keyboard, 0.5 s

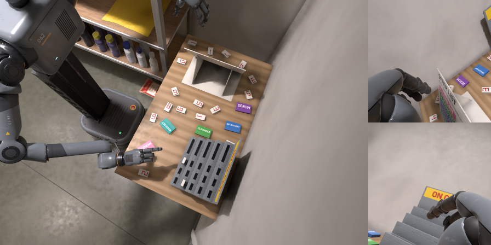R -141 1048 195, 81 54 21, 57 -81 -13, 62, tips 17 -7 123, 28 100 125, 6 44 75, -13 40 66. L 22 714 671, 0 100 0, -93 0 37, 96, tips 17 13 122, 29 -106 123, 6 -107 125, -18 -107 121. Base. Camera 1145, 0 95 31, 100 0 0

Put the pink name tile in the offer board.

R> a25 r6 w11 k25 q24 l1
